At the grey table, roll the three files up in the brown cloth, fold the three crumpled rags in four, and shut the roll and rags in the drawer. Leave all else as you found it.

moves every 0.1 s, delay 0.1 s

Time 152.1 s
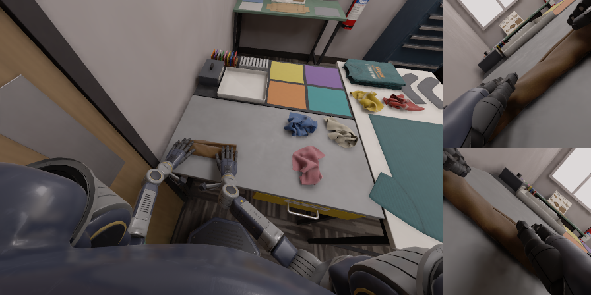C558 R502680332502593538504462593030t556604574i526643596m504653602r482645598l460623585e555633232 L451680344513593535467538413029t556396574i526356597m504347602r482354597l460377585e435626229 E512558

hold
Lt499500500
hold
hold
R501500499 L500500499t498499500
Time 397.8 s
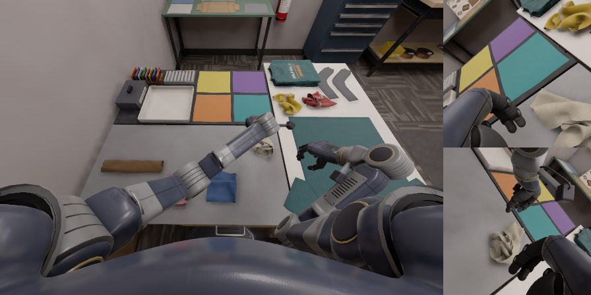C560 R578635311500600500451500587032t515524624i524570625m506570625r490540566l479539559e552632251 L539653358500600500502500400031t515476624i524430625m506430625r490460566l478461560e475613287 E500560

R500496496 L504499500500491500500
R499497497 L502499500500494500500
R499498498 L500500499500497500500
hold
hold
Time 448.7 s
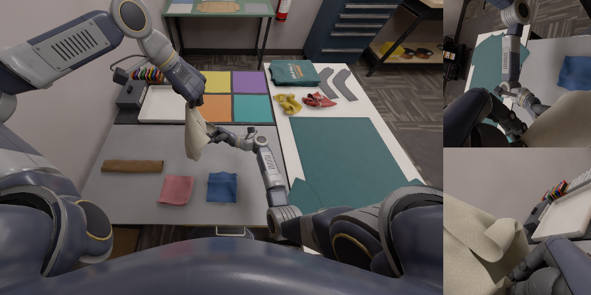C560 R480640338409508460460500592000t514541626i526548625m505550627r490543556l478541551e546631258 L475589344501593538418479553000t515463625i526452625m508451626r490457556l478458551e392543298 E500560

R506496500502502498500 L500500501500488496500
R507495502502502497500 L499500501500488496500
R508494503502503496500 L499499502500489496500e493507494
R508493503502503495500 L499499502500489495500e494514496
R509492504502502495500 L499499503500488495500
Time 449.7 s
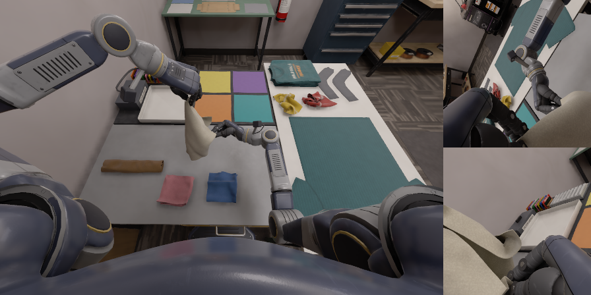C560 R488634343408525470469498595000t514541626i526548625m505550627r490543556l478541551e547632256 L473589347500593537401495512000t515463625i526452625m508451626r490457556l478458551e385547291 E500560

R509492504503502495500 L499499503500489495500
R509492504503503494500 L498499503499489496500e496496494
R509491504503503494500 L498499502500489496500
R509491504503502495500 L499500502500488496500e497503496
R509492504503502495500 L499500503500488495500
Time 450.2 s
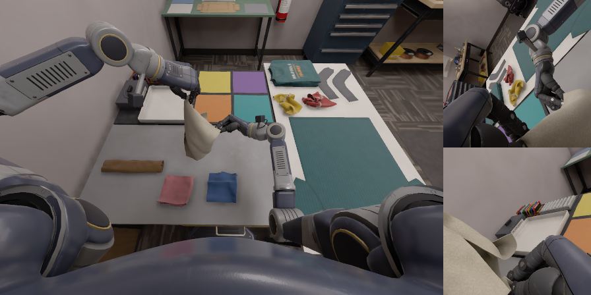C560 R493630346410536476473496596000t514541626i526548625m505550627r490543556l478541551e548632257 L472589350500593536401504490000t516463625i526452625m508451626r490457556l478458551e383546287 E500560

R509492504503502494500 L499499503500489495500e498504497
R509491504503502494500 L498499503500489496500
R509491504503502495500 L499499503500489496500
R509492504503502495500 L499499503500488496500
R509492504503502494500 L499499502499488495500e499503499
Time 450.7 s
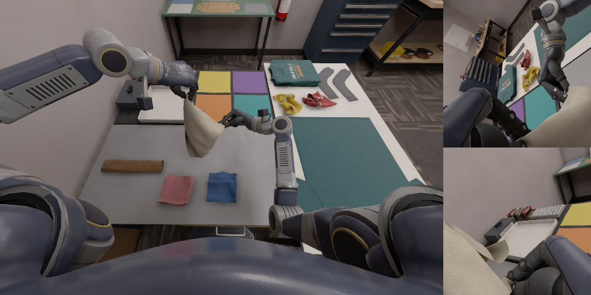C560 R498626349414547482476494597000t514541626i526548625m505550627r490543556l478541551e548631260 L471589352500593535406512468000t516462625i526452625m508451626r490457556l478458551e381546284 E500560

R508492504503502494500 L499500502499489496500e497511500
R507492503502502495500 L499500503500490496500
R506494503502502496500t503528489 L499499502500491497500
R505495502502501497500 L499499501500494498500
R504497500501501498500 L500499500500496499500
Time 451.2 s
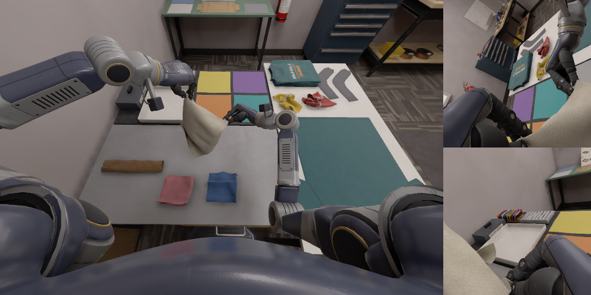C560 R502623352418556487479492597000t514542626i526548625m505550626r490543556l478541551e548631262 L470590354500594534416519449000t516462625i526452625m508451626r490457556l478458551e381547284 E500560

hold
hold
hold
hold
hold
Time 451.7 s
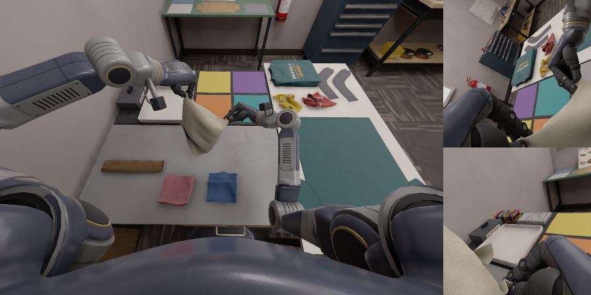C560 R503622352419557489480491598000t514542626i526548625m505550626r490543556l478541551e548631263 L470590354500594534418520446000t516462625i526452625m508451626r490457556l478458551e381547284 E500560

hold
hold
hold
hold
hold
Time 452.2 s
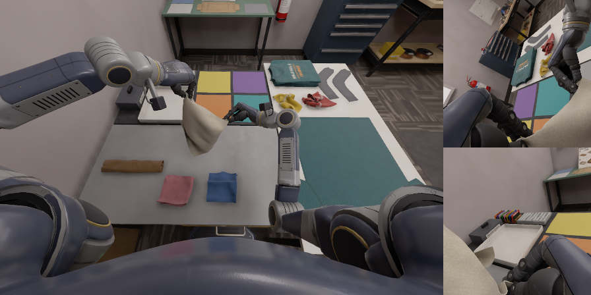C560 R503622352419557489480491598000t514542626i526548625m505550626r490543556l478541551e548631263 L470590354500594534418520447000t516462625i526452625m508451626r490457556l478458551e381547284 E500560

hold
hold
hold
hold
hold
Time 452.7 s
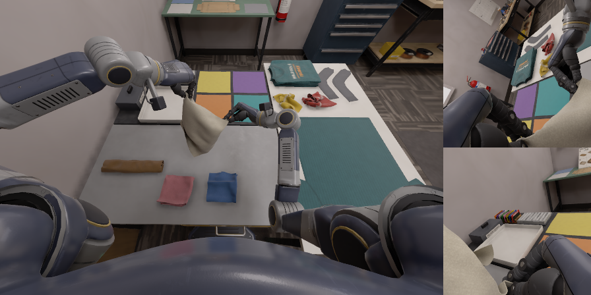C560 R503622352419557489480491598000t514542626i526548625m505550626r490543556l478541551e548631263 L470590354500594534418520447000t516462625i526452625m508451626r490457556l478458551e381547284 E500560

hold
R501498500501500499500 L501500499500499499500
R502496500501501498500 L500501500500497499500
R504493501502502495500 L499503501499495499500
R505491502503502493500 L499504501499493498500
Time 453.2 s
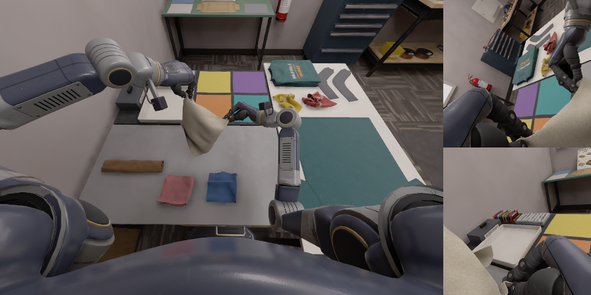C560 R503621352420560490481491598000t514542626i526548625m505550626r490543556l478541551e548630263 L469590355500594534420520444000t516462625i526452625m508451626r490457556l478458551e381547284 E500560

R506490503503503492500 L499506502499491497500
R507488503503504491500 L499507503499490497500e501501503
R506488503503503490500 L499507503498490497500e503501505
R506488503503503489500 L498507503498489497500e502505505
R507487503504504490500 L498507503498489497500e501508505
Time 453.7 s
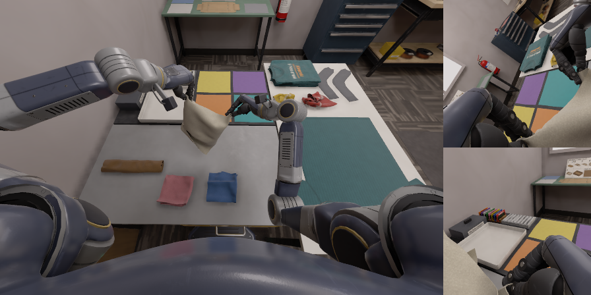C560 R507616355432573498484488598000t514542626i526548625m505549626r490543556l478541551e548629267 L468594357500595531432522430000t516462625i526452625m508451626r490457556l478458551e381548285 E500560

R507488503504504490500 L498507503499490497500e502508505
R506488503503503490500 L498507503499489497500e503507506
R506488503503503490500 L498507503498489497500
R506488503503503490500 L498507503498490497500
R507489503503503490500 L498507503499490497500
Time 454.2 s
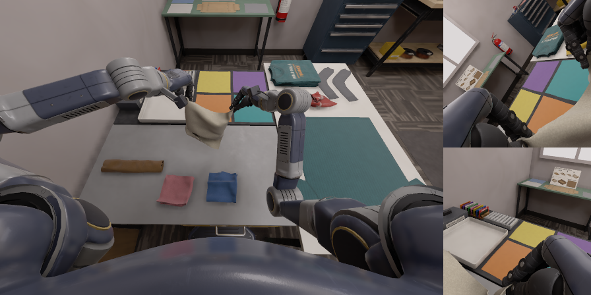C560 R511610358447585507489485598000t514542626i526549625m505549626r490543556l478541551e547627274 L467598359500596527450523417000t516462625i526452625m508451626r490457556l478458551e382552288 E500560

R507488503504504490500 L499507502499489497500
R506488503504504490500 L499507502498489497500
R506489503504503490500 L498507503498490497500
R506489503503503489500 L498507503498490497500
R506489503503503489500 L498507503498489497500
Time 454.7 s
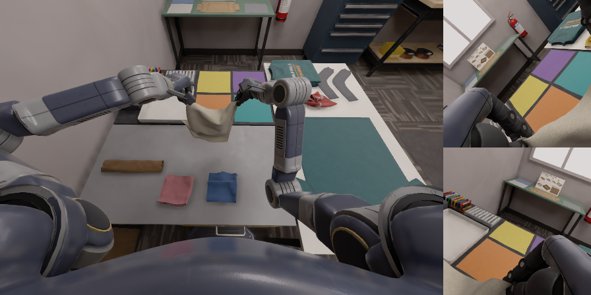C560 R515604360465592516492480598000t515542626i526549625m505549626r490543556l478541551e546624280 L465603361501597524469523408000t516462625i526451625m508451626r490457556l478458551e384558291 E500560

R505489503504503490500 L498507503499489497500e504506506
R505490502503503491500 L498506502499491497500
R505491501502503493500 L499505502499492498500
R504494501502502495500 L499504501499494499500
R503496501502501497500 L500502500499497499500
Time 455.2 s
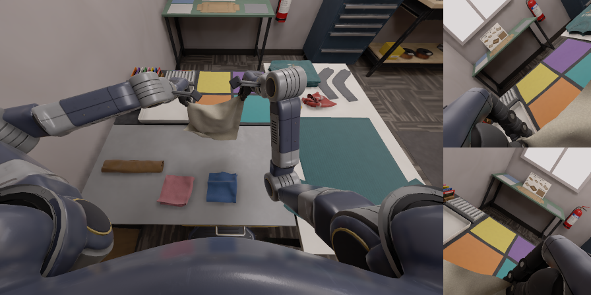C560 R518600363482596522494476597000t515542626i526549625m505549626r490543556l478541551e546621285 L464607363502598521487522403000t516462625i526451625m508451626r490457556l478458551e387562294 E500560

hold
L501499499500499500500
hold
hold
hold
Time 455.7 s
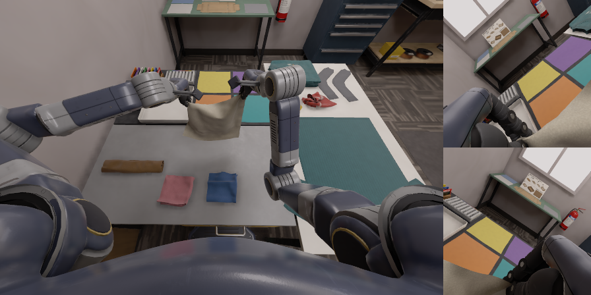C560 R519599363484596524494475597000t515542626i526549625m505549626r490543556l478541551e546621286 L464607363502598521489521403000t516462625i526451625m508451626r490457556l478458551e387563294 E500560

hold
hold
R501499498
hold
hold
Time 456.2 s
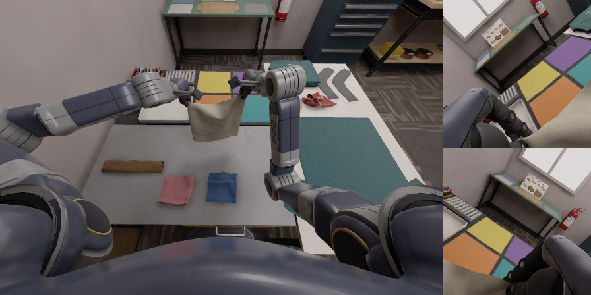C560 R519599363484596524494475597000t515542626i526549625m505549626r490543556l478541551e546621286 L464607363502598521489521403000t516462625i526451625m508451626r490457556l478458551e387563294 E500560

hold
R501500499
hold
hold
hold
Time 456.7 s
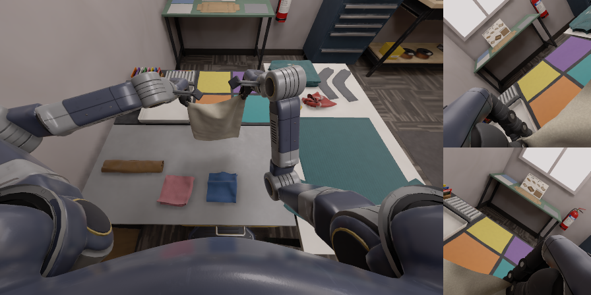C560 R519599363484596523494475597000t515542626i526549625m505549626r490543556l478541551e546621286 L464607363502598521489521403000t516462625i526451625m508451626r490457556l478458551e387563294 E500560

hold
hold
hold
hold
hold
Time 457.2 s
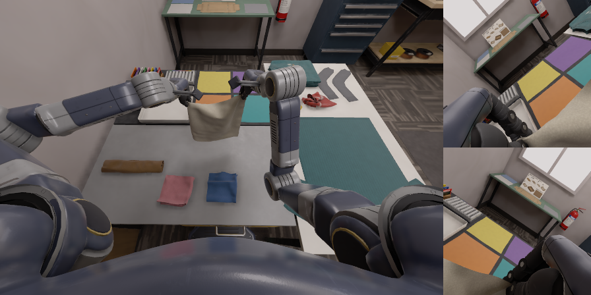C560 R519599363484596523494475597000t515542626i526549625m505549626r490543556l478541551e546621285 L464607363502598521489521403000t516462625i526451625m508451626r490457556l478458551e387563294 E500560

hold
hold
hold
hold
hold
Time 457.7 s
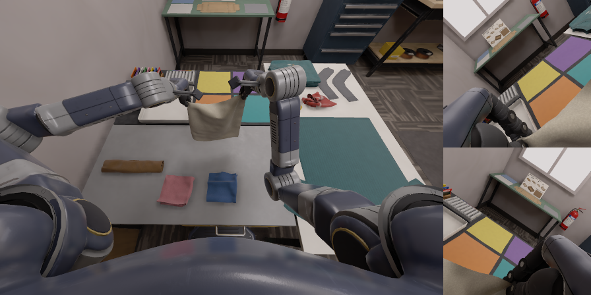C560 R519599363484596523494475597000t515542626i526549625m505549626r490543556l478541551e546621286 L464607363502598521489521403000t516462625i526451625m508451626r490457556l478458551e387563294 E500560

hold
hold
hold
hold
hold
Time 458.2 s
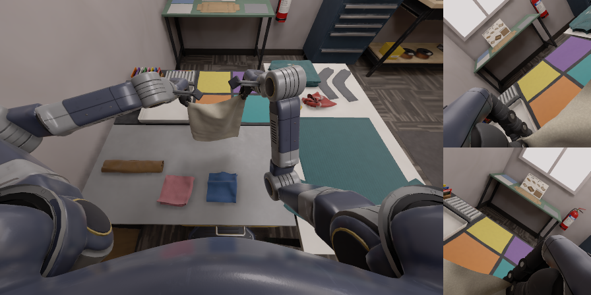C560 R519599363484596523494475597000t515542626i526549625m505549626r490543556l478541551e546621286 L464607363502598521489521403000t516462625i526451625m508451626r490457556l478458551e387563294 E500560

hold
hold
hold
hold
hold
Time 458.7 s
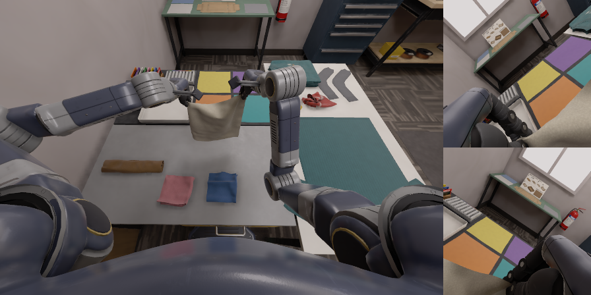C560 R519599363484596523494475597000t515542626i526549625m505549626r490543556l478541551e546621286 L464607363502598521489521403000t516462625i526451625m508451626r490457556l478458551e387563294 E500560

hold
hold
R501500500500500499500 L501500500
R502500501 L501501502500498500500
R503502504499500499500 L501503504500497500500
R504503506 L500504505500496500500
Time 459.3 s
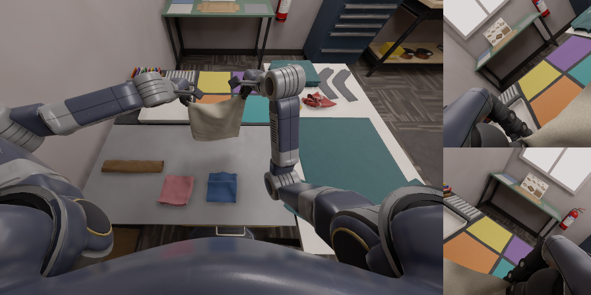C560 R519599364485596523493476597000t515542626i526549625m505549626r490543556l478541551e546621286 L464608364502598521491521403000t516462625i526451625m508451626r490457556l478458551e388563295 E500560

R505503508499501499500 L500504507500494500500
R505504509 L501505508499494500500
R505505509499500499500 L501506509499494500500
R506505508499500498500 L501506509500493500500
R506504509 L501505509500493500500e510501510
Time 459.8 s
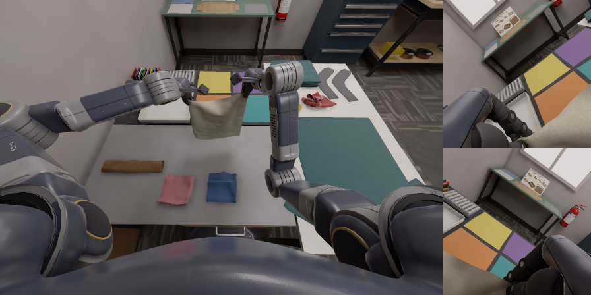C560 R522602369487597521493478597000t515542626i526549625m505549626r490543556l478541551e546620287 L464611369500598520502520402000t516462625i526451625m508451626r490457556l478458551e392565299 E500560

R505504509499501499500 L501505509499494500500e510499510
R505504509499501499500 L500505509499494500500
R506505509499500498500 L500505509500493500500
R505505509 L501505509500493500500
R505504508499500499500 L501506508500494500500
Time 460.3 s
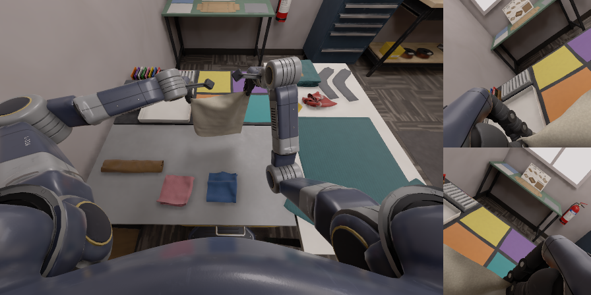C560 R525605374490598518494481598000t515542626i526549625m505549626r490543556l478541551e547618290 L464614375498598518514518403000t516462625i526451625m508451626r490457556l478458551e397566304 E500560

R505504507499501499500 L500505507500494500500
R504503507500501499500 L500504506500495500500
R503502504500500499500 L500502505500497500500
R502501502 L501501502500498500500
L501500500
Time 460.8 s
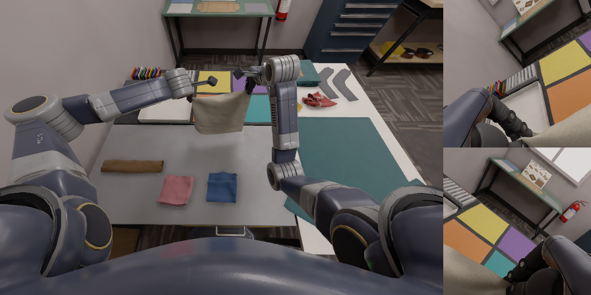C560 R526607378492598517494482598000t515542626i526549625m505549626r490543556l478541551e547617291 L464617379497598517522518404000t516462625i526451625m508451626r490457556l478458551e401568307 E500560

hold
L500499499
hold
hold
hold
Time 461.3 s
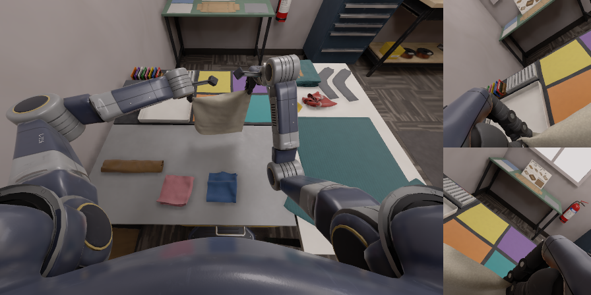C560 R526607378492598517494482598000t515542626i526549625m505549626r490543556l478541551e548617292 L464617379496598517523518404000t516462625i526451625m508451626r490457556l478458551e402568307 E500560

hold
hold
hold
hold
hold
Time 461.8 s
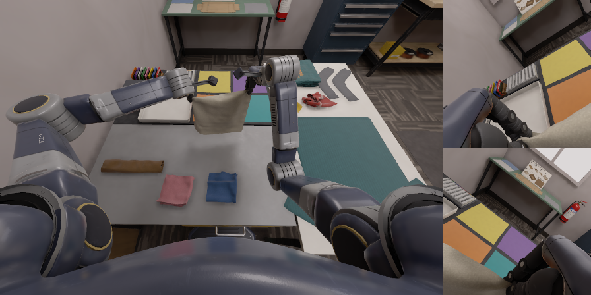C560 R526607378492598517494482598000t515542626i526549625m505549626r490543556l478541551e548617292 L464617379496598517523518404000t516462625i526451625m508451626r490457556l478458551e402568307 E500560

hold
R500501499 L500501499499500500500
R500503500499500500500 L500504500
R500507501 L501508501
R501510502499500500500 L500511502499501500500e504503502
R501513503 L500514503499502500500e501503500
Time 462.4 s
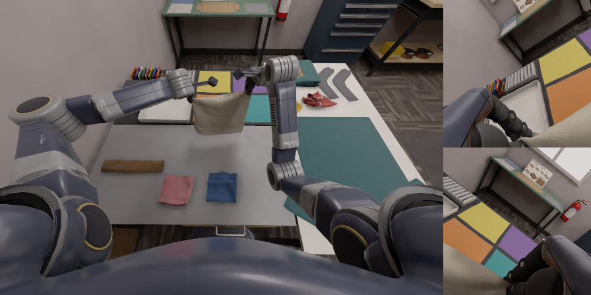C560 R526609379492598516494483598000t515542626i526549625m505549626r490543556l478541551e548617291 L464619379496599517523517404000t516462625i526451625m508451626r490457556l478458551e402569307 E500560

R501514503499500500500 L500516503499502500500
R500515500 L500516501499501500500
R500514498499500499500 L500515497499501500500
R500512493 L500513492
R500510488 L500511488
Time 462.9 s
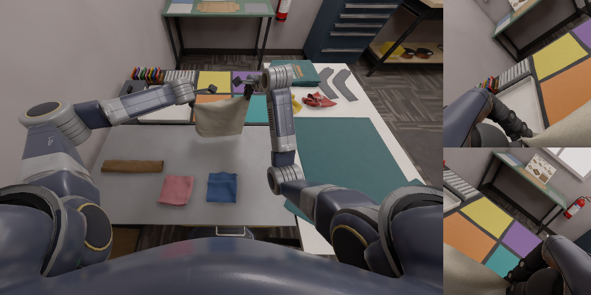C560 R526617380492599514494486599000t515542626i526549625m505549626r490543556l478541551e548619288 L464628380497599514520514403000t516462625i526451625m508451626r490457556l478458551e403573307 E500560

R501509485 L500510485
R501509484 L500509484e496504496
R501510483 L501509483499500500500e496504496
R500510483 L501509484e497505496
R500509483499500500500 L500510484e496506495
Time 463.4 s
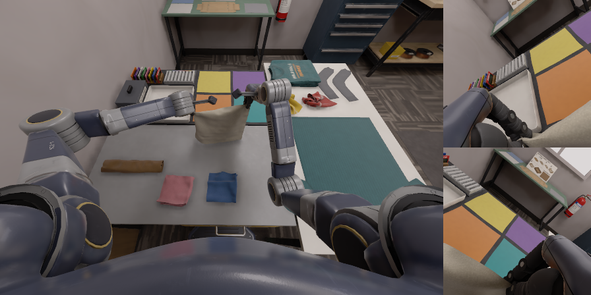C560 R527623373493599514493485599000t515542626i526549625m505549626r490543556l478541551e548624280 L464634373497599514520514403000t516462625i526451625m508451626r490457556l478458551e400576304 E500560

R500509483 L500509484e496506495
R500510483 L500510483e497507495
R501509484 L501509484e497507495
R501509484 L501509484e497506495
R501509483 L500509484e497506495
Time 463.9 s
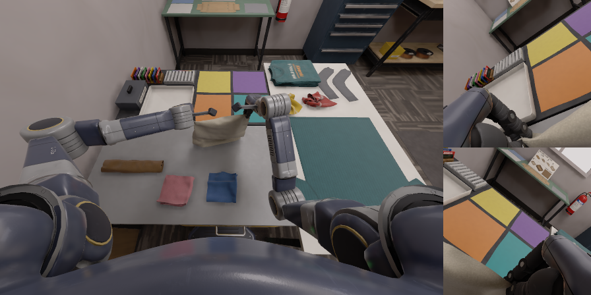C560 R526628364493599513494486599000t515542626i526549625m505549626r490543556l478541551e549628271 L464639365497599514520514403000t516462625i526451625m508451626r490457556l478458551e398580301 E500560

R500510483 L500509484e497507495
R500510483 L501509484e498507495
R500509483 L501510484e498506495
R500509483 L500510484e498506495
R501509484 L500509484
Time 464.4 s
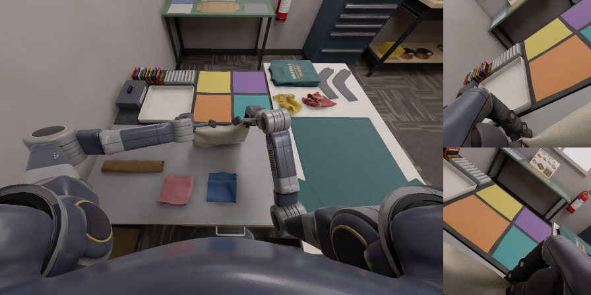C560 R526634355493599513493486599000t515542626i526549625m505549626r490543556l478541551e550631260 L464645356497599514520514403000t516462625i526451625m508451626r490457556l478458551e397583298 E500560

R501509484 L500509485
R500510483 L501509484
R500510483 L500509484
R501509483 L500509484
R501509483 L501510484e499505496
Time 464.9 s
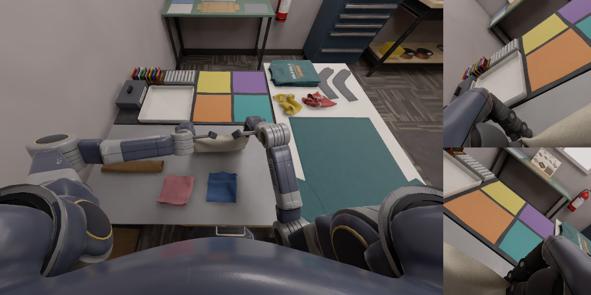C560 R526640346493599513493486599000t515542626i526549625m505549626r490543556l478541551e550632249 L464650348497599514520514403000t516462625i526451625m508451626r490457556l478458551e396587295 E500560

R500510483 L500509484e499504496
R500510484 L500509484e499506495
R500509484 L501510484e499507495
R500509483 L500510485e499505496
R501509483 L500509485
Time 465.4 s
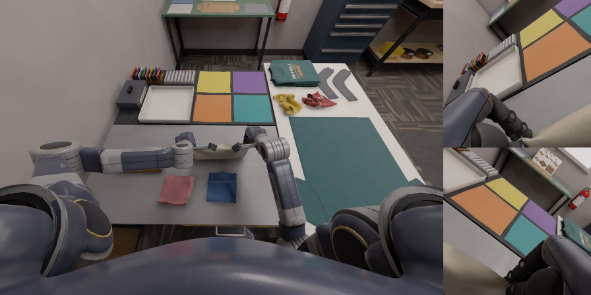C560 R526645338492599513494486599000t515542626i526549625m505549626r490543556l478541551e551632238 L464656340497599513520514403000t516462625i526451625m508451626r490457556l478458551e395591292 E500560

R501510483 L501508484
R500509485 L501508486
R500507487 L500507488
R501505491 L500505491
R501503494 L500503494
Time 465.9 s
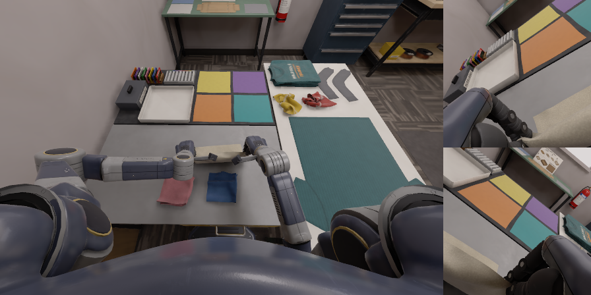C560 R526650330492599513493486599000t515542626i526549625m505549626r490543556l478541551e553630227 L463661332497599514520514403000t516462625i526451625m508451626r490457556l478458551e395594290 E500560

hold
R500500499
hold
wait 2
R500501498 L500501498
R500503498 L500502497500501500500
